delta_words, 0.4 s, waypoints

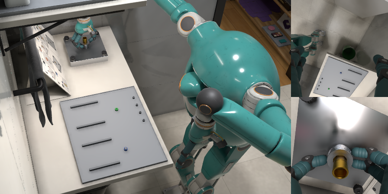R -210 1302 1525, 0 100 1, -75 1 -66, 39, tips 0 -29 129, 12 28 131, -12 28 130. L 222 1030 727, 1 100 0, -76 1 -65, 126, tips 0 75 145, 12 -74 147, -12 -74 147. Base. Camera 1350, 5 74 68, 100 -6 0

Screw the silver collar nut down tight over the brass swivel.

R left 1 down 1 away 1 ccw 41 tipright 1 open 5t500498500i500503500m500502500 L right 0 B500500500
